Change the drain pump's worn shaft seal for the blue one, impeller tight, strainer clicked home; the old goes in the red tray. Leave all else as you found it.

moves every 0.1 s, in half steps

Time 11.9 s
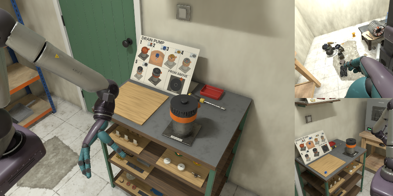C539 R460648358545566440415510448096t515488623i521606624m504606625r487607622l472604602e400552391

R498500500
Rm500498500
Ri498500500m500481499r500489501l500498501
Ri496500500m500456485r500458494l502476507
Ri495500500m502446462r502437467l506446496
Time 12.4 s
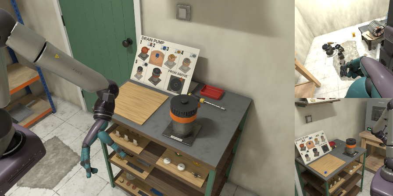C539 R460649358545566440415510448085t515488623i518605624m504571616r487575619l473588608e400552391

Rm502460457r503451448l507440468
Ri498500500m502484470l505463455
Rl501490466
Rm500499494l500500486
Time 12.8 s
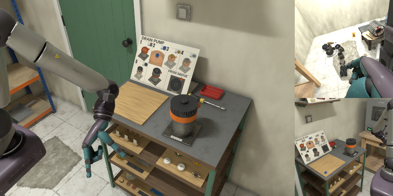C539 R460649358545566440415510448072t515488623i515605624m506544578r490540571l479538564e400552391

Rm500500496r500500498l500502495
Rm500500497r500501496l500501497 B502498499
B506491498
Rr500500498 B512482496
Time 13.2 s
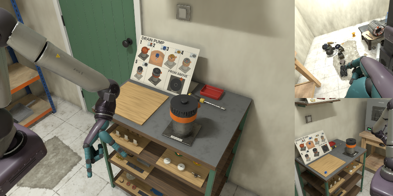C539 R461648358545566439415511448072t515488623i515606624m506544575r490540567l478539560e402552391

Rr500500499 B518472494
B524464492
B529457490
B533452488
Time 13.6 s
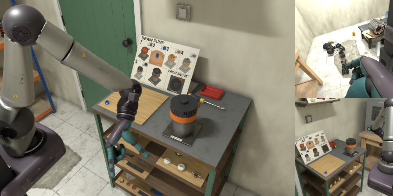C539 R478648358544566439414510450072t515488623i515606624m506544575r490540566l478539560e419552392

B535448488
B536445487
B537444487
B538444487
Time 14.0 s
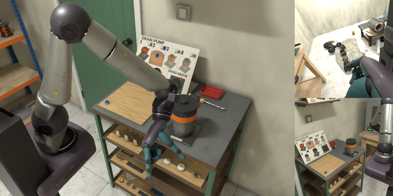C539 R509649356541566437412510454072t515488623i515606624m506544575r490540566l478539560e448552392

B537445487
B534448488
B531454489
B527460491
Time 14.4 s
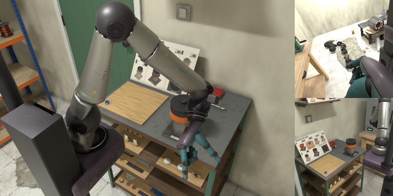C539 R534649353538566435410510457072t515488623i515606624m506544575r490540566l478539560e475552392

B522467492
B516475494
B511484496
hold
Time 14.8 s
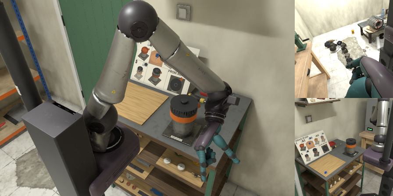C539 R545649352537566435410510459072t515488623i515606624m506544575r490540566l478539560e488552391

hold
hold
hold
hold
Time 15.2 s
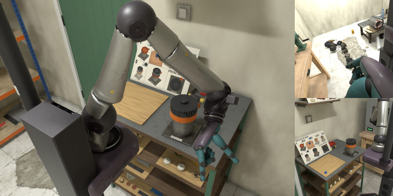C539 R544649352538566435410510458072t515488623i515606624m506544575r490540566l478539560e489552391

hold
hold
hold
E506500
E526501
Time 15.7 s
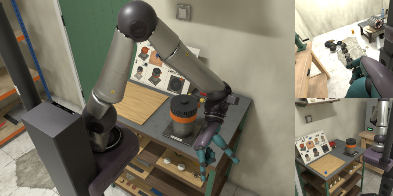C539 R544649352538566435410510458072t515488623i515606624m506544575r490540566l478539560e489552391

E558503
E592505
E620507
E637508
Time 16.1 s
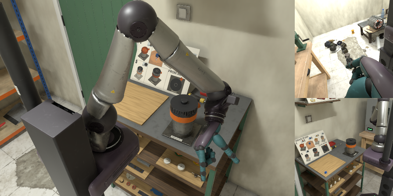C539 R544649352538566435410510458072t515488623i515606624m506544575r490540566l478539560e489552391

E640508
E628507
E602506
E567504
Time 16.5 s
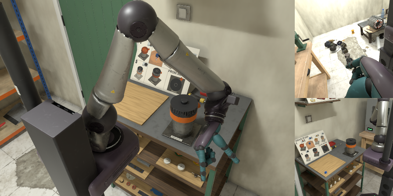C539 R544649352538566435410510458072t515488623i515606624m506544575r490540566l478539560e489552391

hold
hold
hold
hold
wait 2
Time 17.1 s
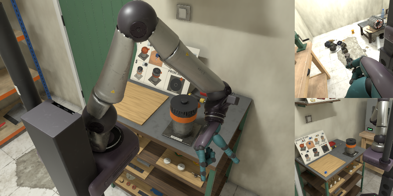C539 R544649352538566435410510458072t515488623i515606624m506544575r490540566l478539560e489552391

R499514522511508488500t500502501i500498501
R502528548522514475500t500512501i500489501
R504542578534524460500t500512501i500488501
R506548597541532453500t500513501i500487500
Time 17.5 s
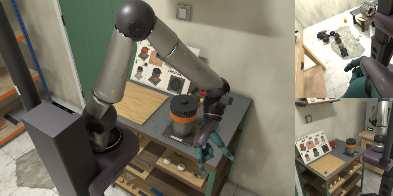C539 R545654361542568440409529469054t515499626i515594625m506544575r490540566l478539560e488551391

R508548611548538452500i500489500
R509544617549542451500t500505498i500494500
R511536620550544452500t500500499i500495500
R512530622550548455500t501515500i501483499m500500498r500500498l501500498
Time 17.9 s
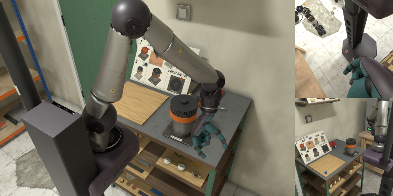C539 R547661381548570448419558504043t515505624i515584625m506544574r490540566l478539560e485550392

R515522623552550458500t500505500i500495500m500500499r500500499l501500499
R515516623551552461500t499502500i499504500m500500501r500500501
R517508622551554464500t499496500m500500501r500500501l500500501
R517502622553554467500
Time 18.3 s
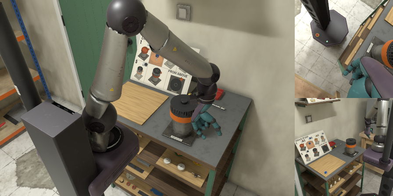C539 R550664402549574454441568545039t515510625i515583625m506544574r490540566l479539559e482549393

R518494620552556470500
R518488616553558472500
R519482613553558476500
R518478609553560479500
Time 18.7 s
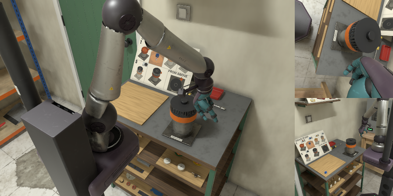C539 R553663423547579460473555579040t515509625i515584625m506544574r490540566l479539560e480548394

R519472603553560483500
R517468600554560485500
R516464594554560488500
R516464587553562491500
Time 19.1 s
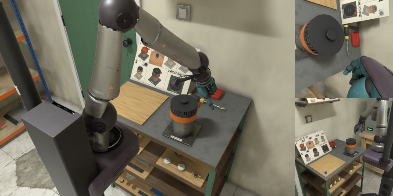C539 R556658440541586470509529595040t515509625i515584625m506544574r490540566l479539560e477547395

R515462580554562492500
R516460575553562495500
R513458570553562498500
R511460564554562499500
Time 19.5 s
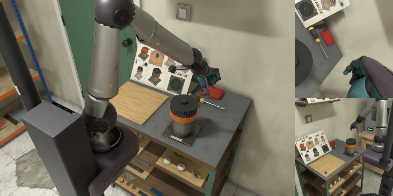C539 R558651454534593485544499590040t515509625i515584625m506544574r490540566l479539560e474547398

R509462556553562502500
R508464547553562502500
R505466542553562505500
R502470534551562506500
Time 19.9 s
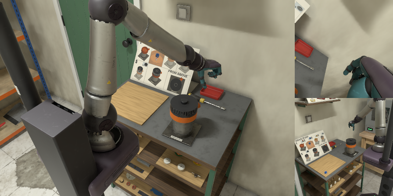C539 R560646462529596501571478567040t515509625i515584625m506544574r490540566l479539560e470546404

R499474529550564509500
R497478521549564510500
R491486515547564511500
R485492510546564514500
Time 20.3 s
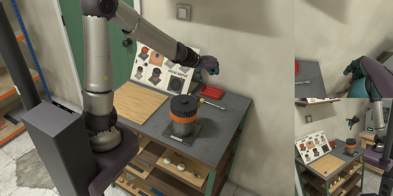C539 R559642468527594520592468523040t515509625i515584625m506544574r490540566l479539560e462547412

R479502504544566515500
R473508498543568516500
R464518492541570517500
R454528486537570517500
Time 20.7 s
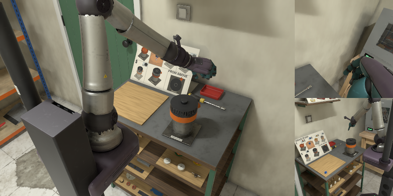C539 R554643468530590533595477477040t515509625i515584625m506544574r490540566l479539560e459547415

R441538480533572519500
R429548476529572520500
R412556472523574518500
R401562470516570518500
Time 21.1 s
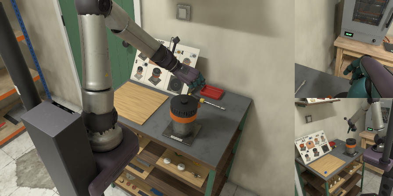C539 R544650465534587535580492441040t515509625i515584625m506544574r490540566l479539560e457547417

R406556469508560514500
R421546471502544511500e487508529
R451528481500526507500e489506521
R476514489
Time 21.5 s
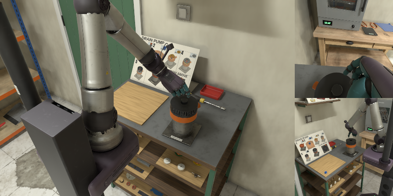C539 R529659460537589527559500419040t515509625i515584625m506544574r490540566l479539560e455549422

R494504494499504503500
hold
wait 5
R500498496
hold
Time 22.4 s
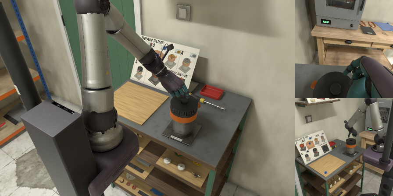C539 R529659460537589526558500419040t515509625i515584625m506544574r490540566l479539560e455549422

hold
hold
R512516500t500506500i500495500
R520534502
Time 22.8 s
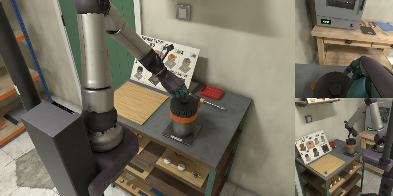C539 R530661460537589526559500419035t515512625i515581625m506544574r490540566l479539560e455549423

R523550502i500495500
R514554500t500504500i500495500
R508548497i500495500
R502540496t500503500i500495500
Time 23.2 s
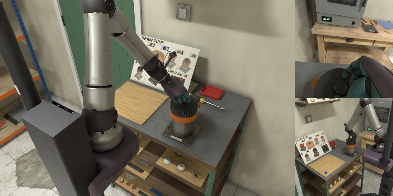C539 R533669461537589526558500419028t515517625i515575625m506544574r490540566l479539560e458553432

R500526496t500504500i500495500
Rt500504500i500495500
Rt500505500i500495500
Rt500505500i500495500
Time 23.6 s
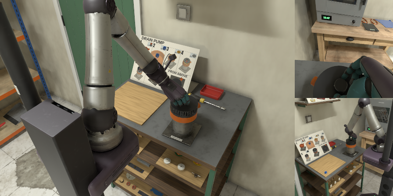C539 R532672461537589527559500419022t515520625i515570625m506544574r490540566l479539560e458555435

R502500496t500506500i500495500
Rt500506500i500499500
Rt499507500
Rt499507500i500501500
R501502497t499508499
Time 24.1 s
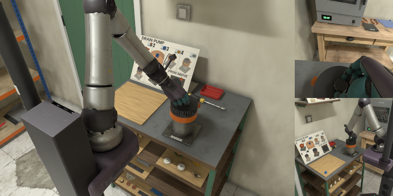C539 R532672461537589527559500419017t516524625i515569626m506544574r490540566l479539560e458554435

Rt500516495i502485496m500500499r500500499l500500499
R502502496t502529489i505471489m500500497r500500497l500500497
Rt503539483i507461482l501500497
R502496496m500500497r500500497
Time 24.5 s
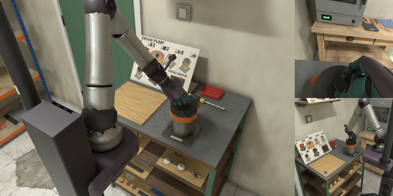C539 R532672461537589527558500419014t517527624i519567625m506544572r490540564l479539558e458555435

R503492498m500500497r500500497l501501498
R502488496t503539483i506464483m500500497r500500497l500500498
R500478496t504536485i506467486m500500497r500500497l500500498
R498452497500496500500t505539482i507464483m500500497r500500497l500500498
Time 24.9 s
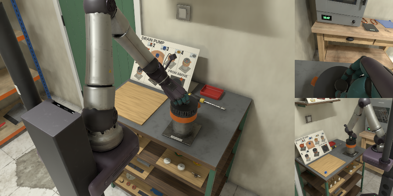C539 R533671461537589526558500419013t515527625i515567625m506544568r490540560l479539555e458554434

R491428501500490500500m500500497l500501498
R468420517500482500500t504531488i505469487m500500497r500501497l500501498
R441424534500476500500t503523492i504476492m500500497l500501498
R415452553500472500500t503527490i504473490m500501498
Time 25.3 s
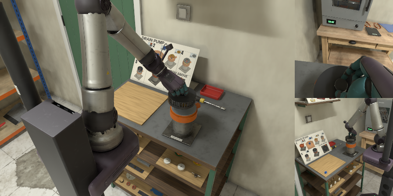C539 R528658463534589529565500424014t515527624i516567625m506544564r491541557l479541552e455548420

R398486563500472500500t504531488i505469487m500501498r499501499l500501499
R393522567500470500500t504535486i506466485
R393542567500470500500t505538483i507463482r499502499e472512534
R398558563500470500500
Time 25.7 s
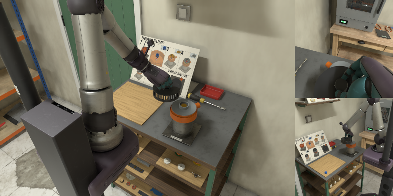C539 R512658474530589534576500435014t516527624i515567625m506545562r490542556l478542551e451548419

R400568560501472502500
R406576556501472502500
R409582554501470502500
R416588550500470500500
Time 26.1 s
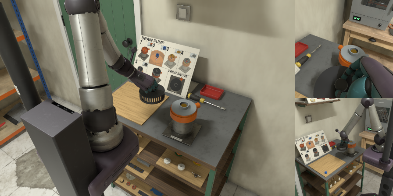C539 R493672486523589539587500451014t516527624i516567625m506545562r490543556l478542551e446553431

R421596547501470502500
R428602543501470502500e441566586
R434608538501470502500e435576585
R448610530500472500500
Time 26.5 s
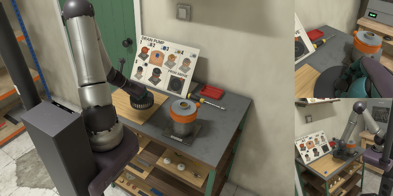C539 R480689494515589542594500467014t516527624i516567625m506545562r490543556l478542551e436564446

R463608520500476500500
R482588509501482502500
R491564501
R498534497
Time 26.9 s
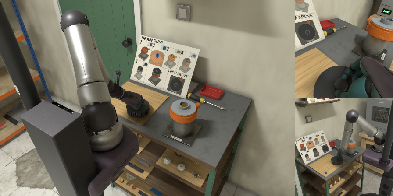C539 R475706497510589544598500478014t516527624i516567625m506545562r490543556l478542551e428577457

hold
hold
hold
Rt504529489i504471488
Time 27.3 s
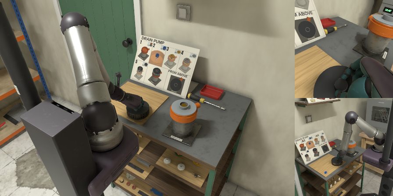C539 R475708497509589544598500478014t516527624i516567625m506545562r490543556l478542551e428578458

Rt501510498i501490498
R501496497t500499500i500501500
R501492497t500497500i499503500
R501472497502502499500t500496500i500504500
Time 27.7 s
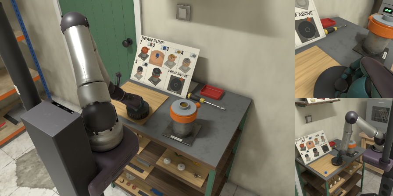C539 R475707497509589544598500478018t515524624i516570626m506545562r490543556l478542551e428578458

R506446494502506499500t500483499i499516499m500499505r500498504l500498504
R524418482500514500500t500479500i499519500m500499506r500499504l500499503
R545404467500522500500t500485500i499513500m500500506r500498507l501498505
R568404453500528500500t500494500m500500506l501500503
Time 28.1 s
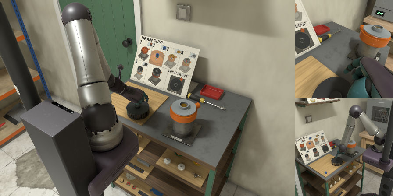C539 R478696495513589544596500472045t515506624i515588626m506544568r490541561l478540555e434568451

R583412444500532500500m500500506r500500504l500500503e552434432
R595422436500534500500r500500502l500500502
R600430433500534500500m500500502r500500502
R605438430500532500500l501500501
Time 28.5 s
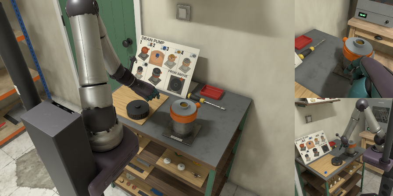C539 R496680484522589540588500452046t515505624i515588626m506544574r490540565l478540558e443558439

R607444429500532500500r500500501l501500501
R608450428499532498500
R610456427499534498500
R611462424499534498500
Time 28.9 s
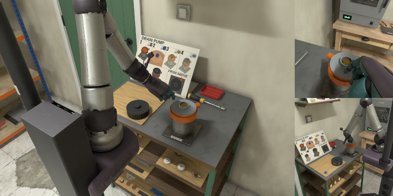C539 R515672472529589535577500436046t515505624i515588626m506544574r490540566l479539559e451553432

R610470427500532500500e531494485
R596484435500528500500
R576498448500522500500
R545504467500514500500
